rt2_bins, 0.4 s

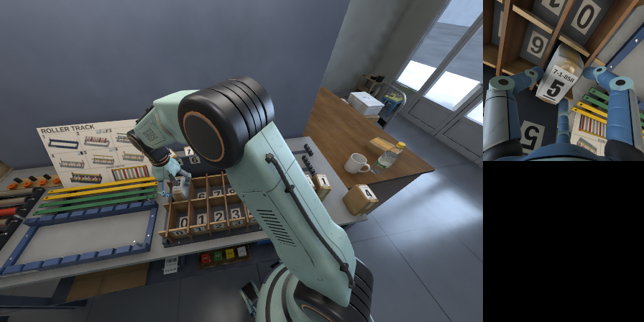R 492 213 982, -1 -3 -100, 36 93 -3, 69, tips 0 -43 147, 36 22 147, -36 21 146. Base. Head -30 47. Camera 41 170 1528, 58 -34 -74, -51 -86 0

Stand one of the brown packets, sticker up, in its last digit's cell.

0 127 127 150 128 128 128 112 128 124 128 132 130 128 124 131 128 128 128 128 128 128
